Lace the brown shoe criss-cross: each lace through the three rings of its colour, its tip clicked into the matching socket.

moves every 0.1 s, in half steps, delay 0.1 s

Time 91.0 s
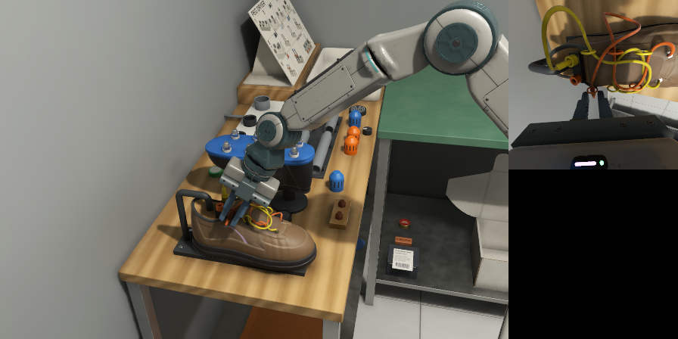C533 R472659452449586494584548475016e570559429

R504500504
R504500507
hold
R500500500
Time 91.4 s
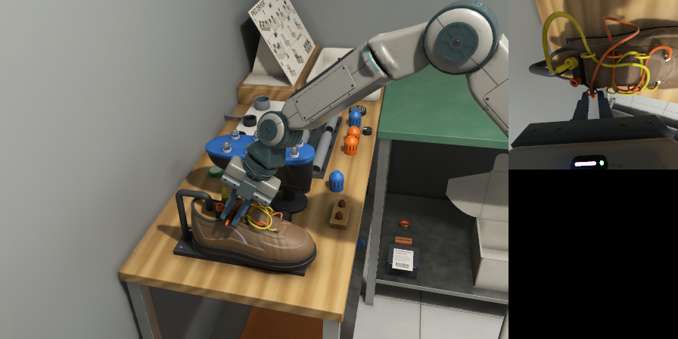C533 R473659453449586494584548475016e570559430

hold
hold
hold
hold
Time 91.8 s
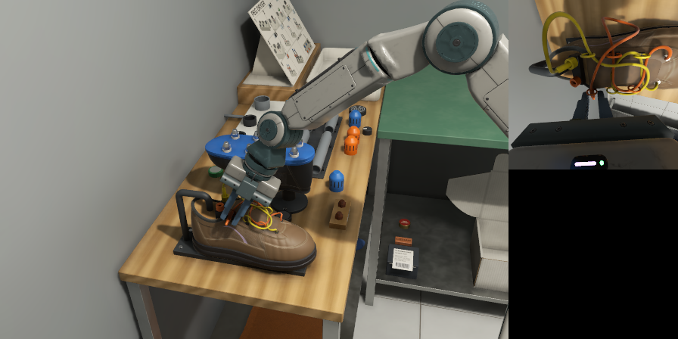C533 R473659453450586494584548475016e570559430

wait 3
R500500500500500500484
hold
R500500500
hold
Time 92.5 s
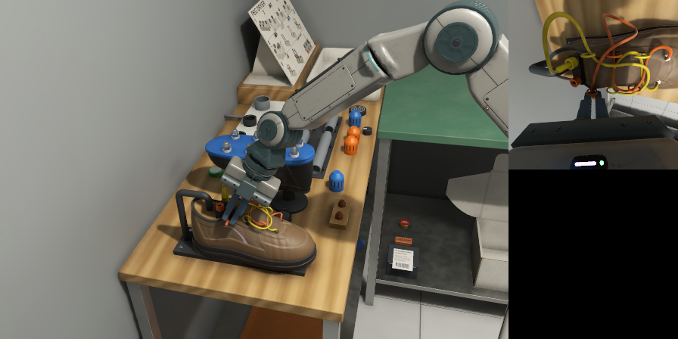C533 R473659453450586494584548475007e570559430

R499500499
R495500486
R491498470
R494482462507492499500
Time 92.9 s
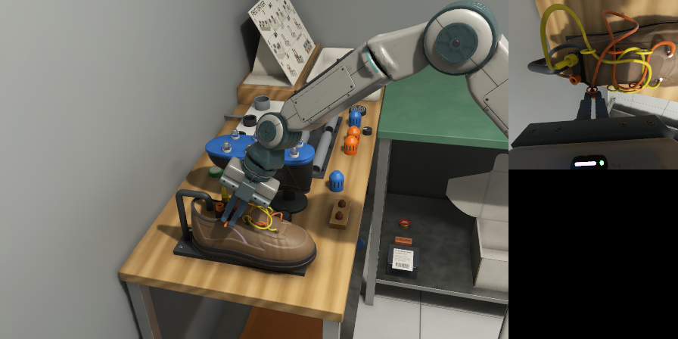C533 R471659448450586494584548475007e570559428

R502460462517482498500
R515428469526472495500
R525404477531466492500
R530390494534464492500
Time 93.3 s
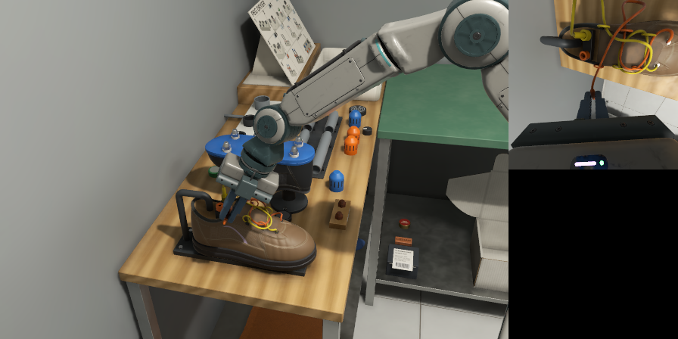C533 R474645443453588500588547500007e574550417

R531390509536462494500
R531392518534462492500
R531398523533464494500
R522422526533466494500
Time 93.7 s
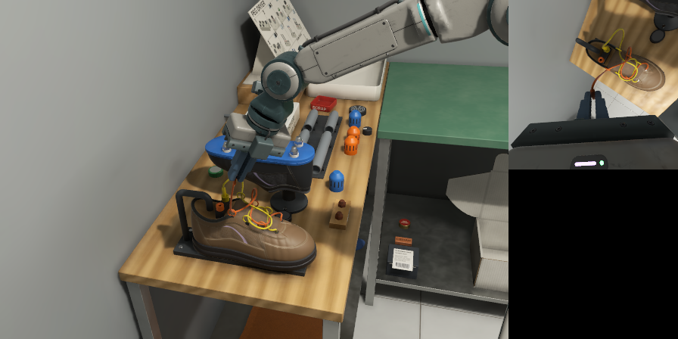C533 R481622445455589510585539536007e585542410

R511454529533466494500
R492504530530468494500
R478546532530470494500
R467576535530470494500
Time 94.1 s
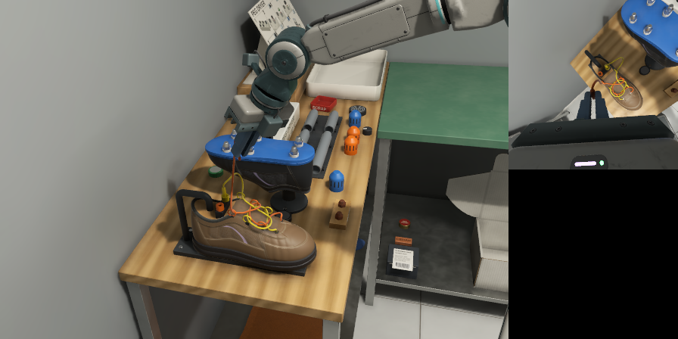C533 R480620452456587520574523563007e584542411

R462590536528468495500
R462592536528468495500
R464588534527472496500
R470574526520478498500
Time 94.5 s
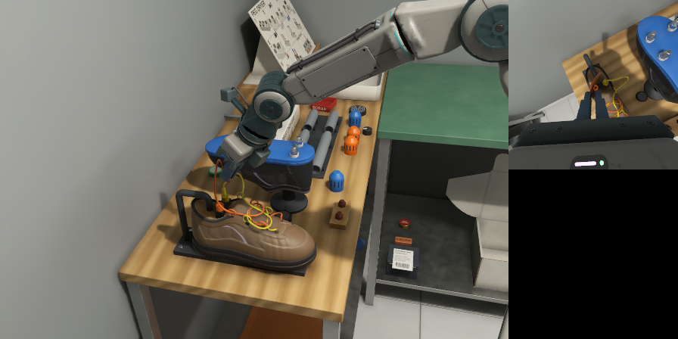C533 R471642460453584528556503583007e573551415

R477560516513488499500
R483546511506496500500
R484536507
R491520503
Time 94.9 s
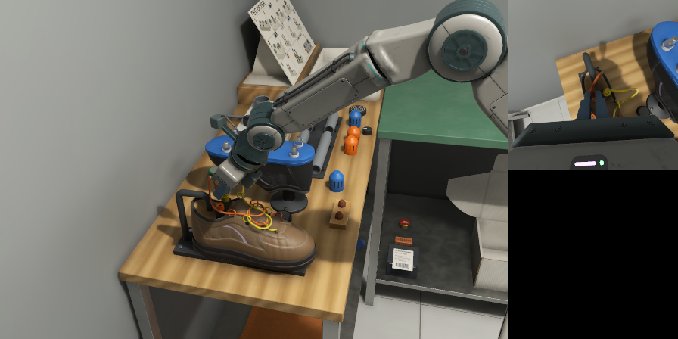C533 R468651462452583530553500585007e565557417

hold
R501500499
hold
hold
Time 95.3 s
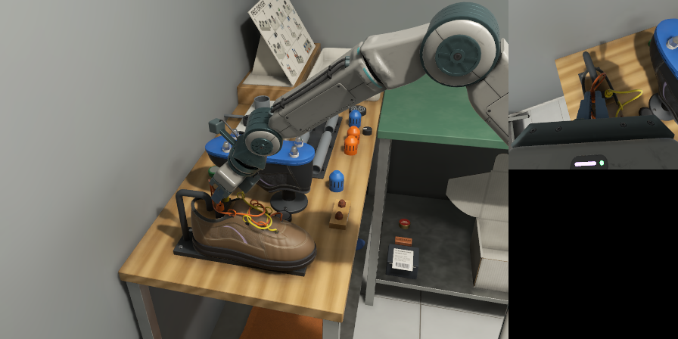C533 R467652462452583530553500585007e565558417

R500504500
R497510500
R497512500
R500510500
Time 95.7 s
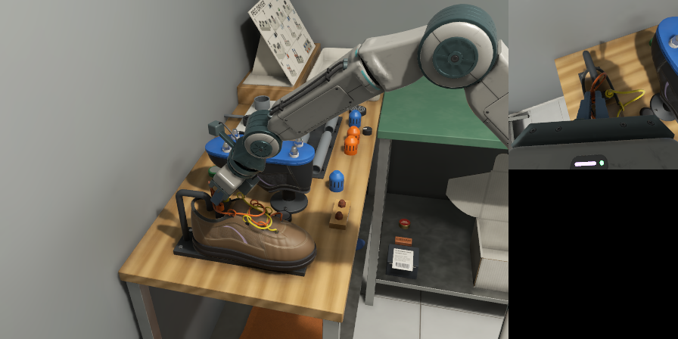C533 R467653462452583530553500585007e564558417

R504508499
R507508496
R509506495
R512504492
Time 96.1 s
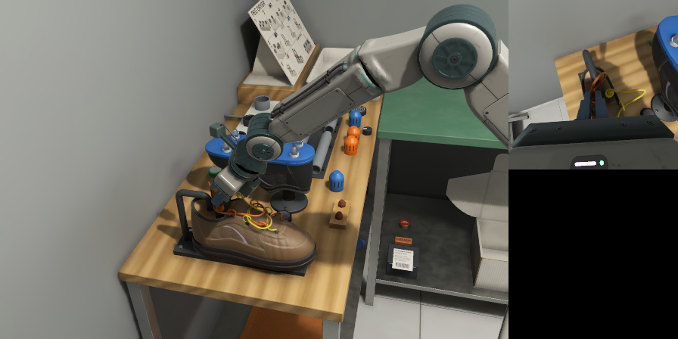C533 R467654462451582531553500585007e564558416

R516504491
R516506490
hold
R506510497
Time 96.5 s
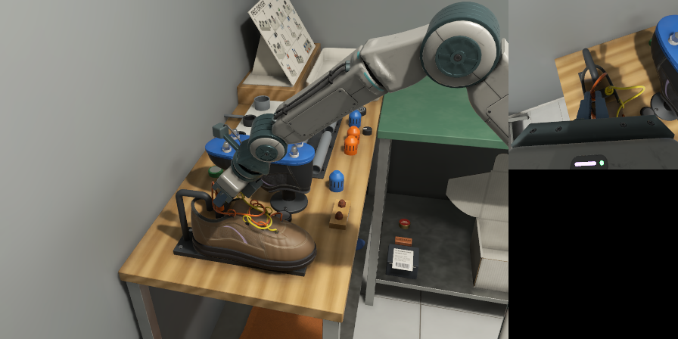C533 R468654462451582531553500585007e565557415

hold
hold
R501504499
R500500500497500497511
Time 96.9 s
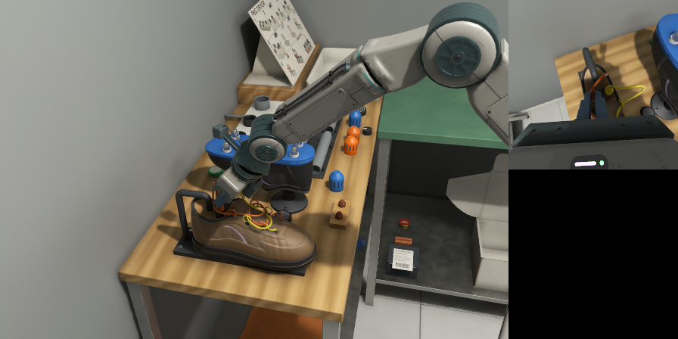C533 R468654462452582530553500585007e565557416

hold
hold
hold
R500500500500500497500
R500498503495500489500
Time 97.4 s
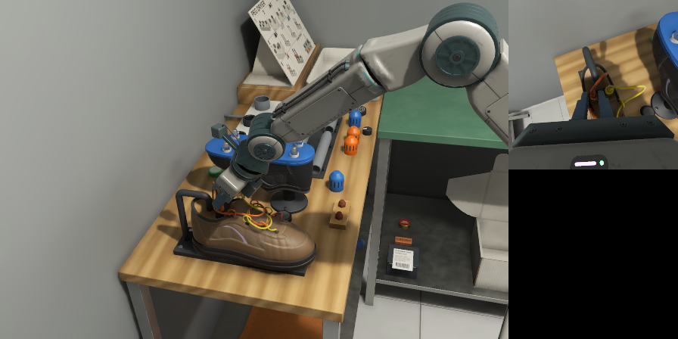C533 R468654462453583530553500585018e565558417

R497496503488500481500e498518538
R497494503484500477500
R497496503484500474500
R497496500484500474500
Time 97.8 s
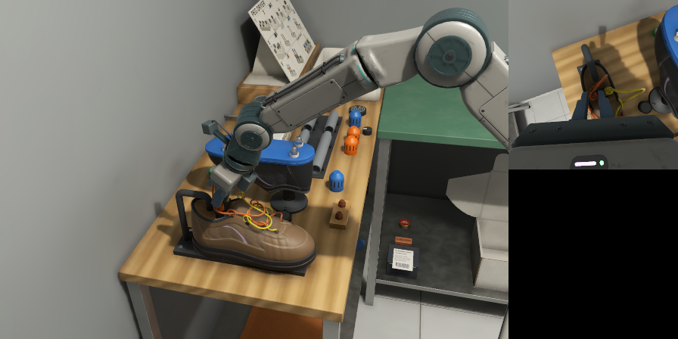C533 R468653462465591522553500585018e563563424

R497496500486500477500
R499496501490500487500
hold
hold
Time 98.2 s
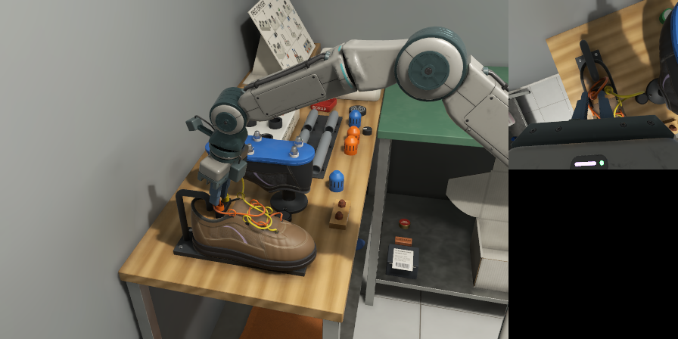C533 R467652462478597513553500585018e559568427

hold
R501502501501500499482
hold
R500500500500500500500
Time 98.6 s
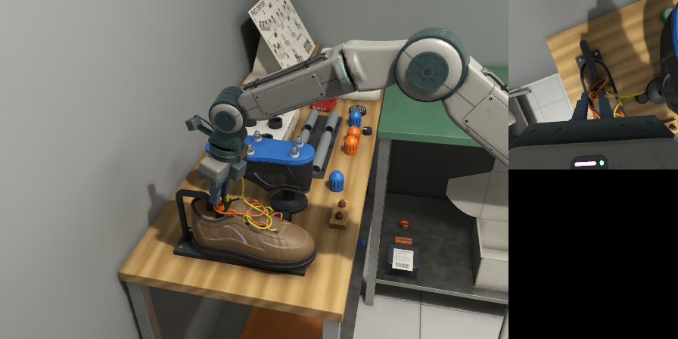C533 R467652462478597514553500585007e559568427

hold
R500502500501500501500
R500508500501500504500
R500514500504500507500
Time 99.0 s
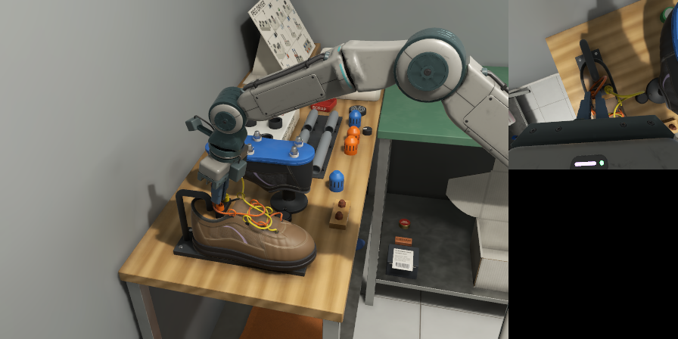C533 R468653462476596515553500585007e560568427

R500520500504500507500
R500522500507500510500
R500524500512500519500
R500520500511500517500
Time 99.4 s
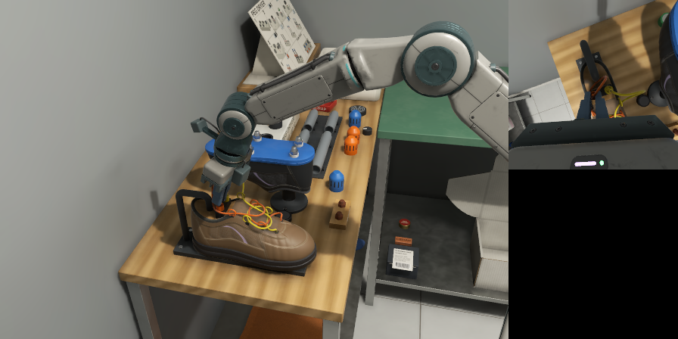C533 R468654462469593519553500585007e562563424

R500522500
R499524501
hold
hold
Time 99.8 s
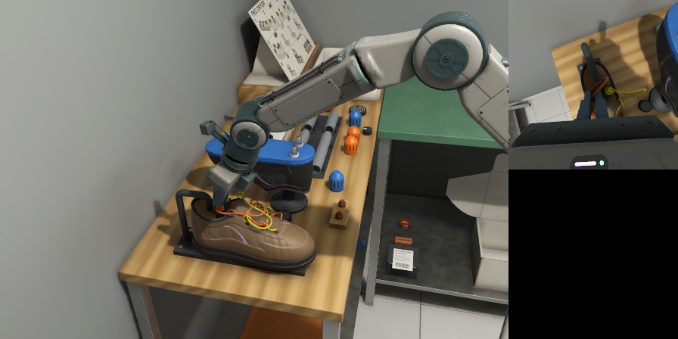C533 R468654462463590523553500585007e563562423

R499512501
R500500500
R500498500
hold
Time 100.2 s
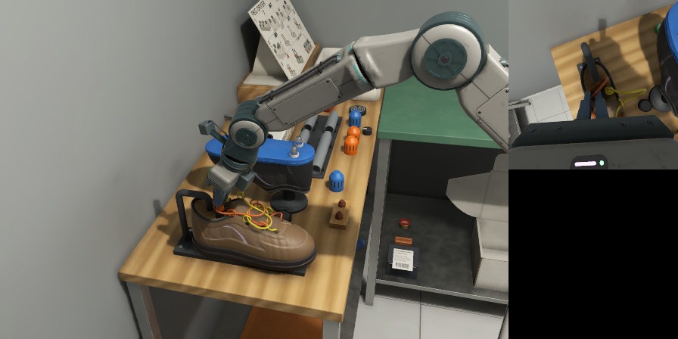C533 R468654462464591522553500585007e563562423

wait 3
R500496500
hold
hold
R500496500501500501515
hold
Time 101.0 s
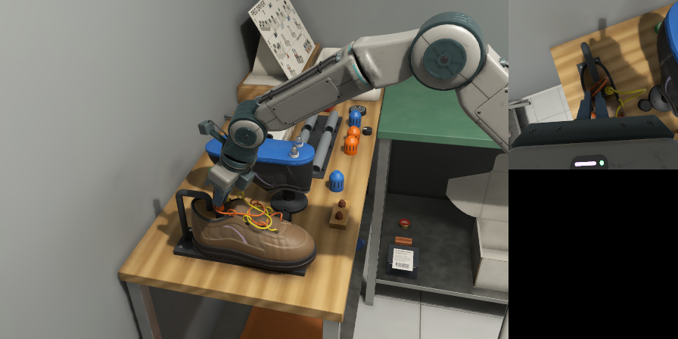C533 R468653462464590523553500585022e563562423

hold
hold
R504492499
R511476495
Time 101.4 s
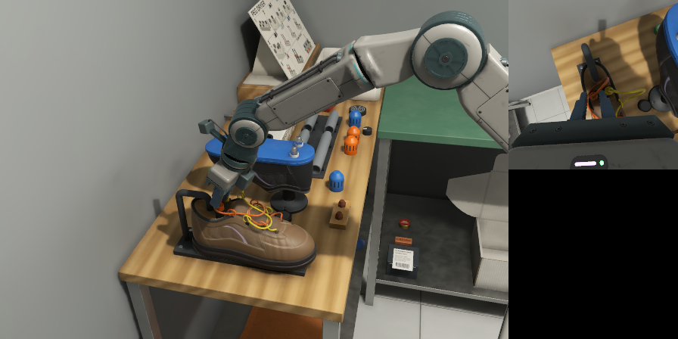C533 R468653462464590523553500585022e564561422

R519462491500500500528
R523454486
R534450490499494499500
R550450494499482499500
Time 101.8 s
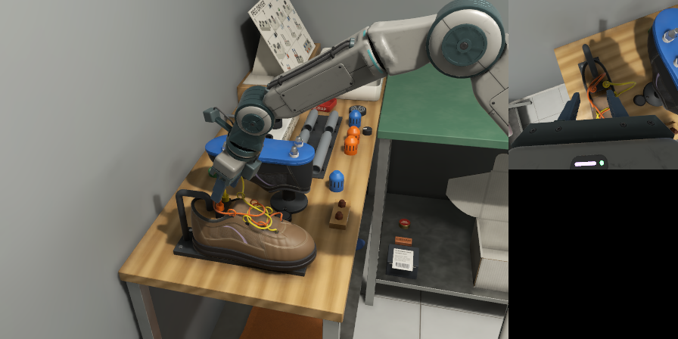C533 R474642459463591521550500587050e570554420

R561450500500474500500
R566450500500472500500
R558456500499476499500
R545466501499480499500
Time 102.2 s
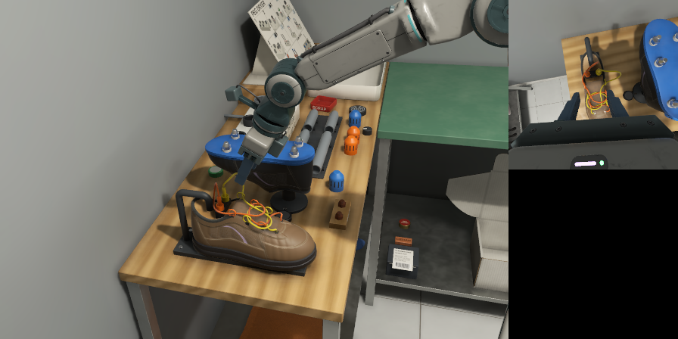C533 R488632459460591514533500594050e586545422

R527480502500488500500
R511492500
R501498499
hold
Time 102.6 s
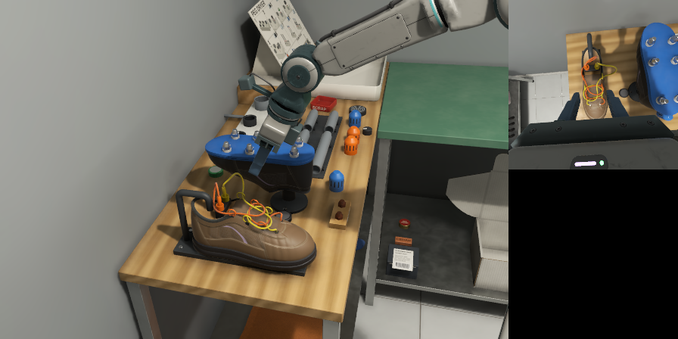C533 R490630459459590513529500596050e590543422

hold
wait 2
R499502501
hold
hold
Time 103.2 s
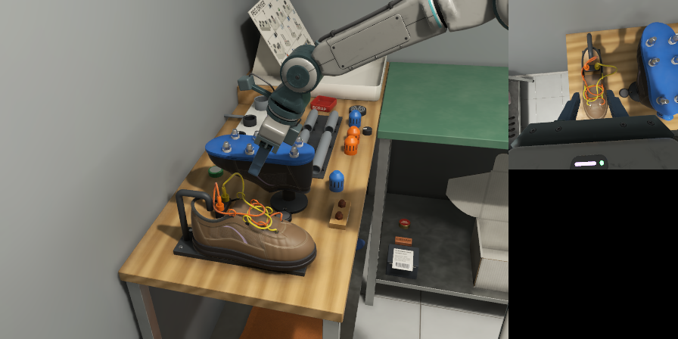C533 R490630460459590513530500596050e589544422

hold
hold
hold
hold
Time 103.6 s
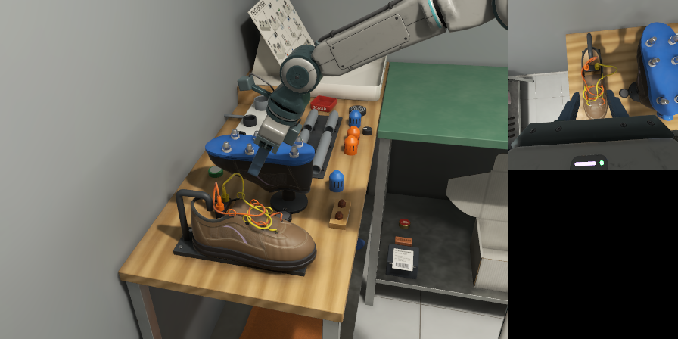C533 R490630460459590513530500596050e589544422

hold
hold
hold
hold
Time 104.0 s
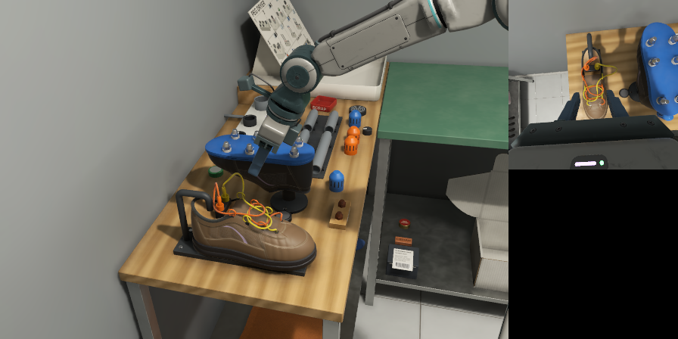C533 R490630460459590513530500595050e589544422

done
